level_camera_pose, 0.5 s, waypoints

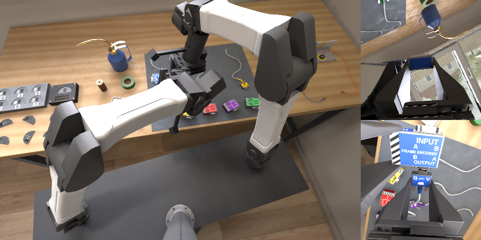R -26 520 399, -21 98 -6, -36 -2 93, 31. L -61 505 344, -49 36 79, -85 -38 -36, 40. Camera 681, 0 91 41, 100 0 0
R494630350479598494464498593031 L485626336451536579415462464040

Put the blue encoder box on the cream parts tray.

R493630350478597494464497593021 L485626336451536579415462464030
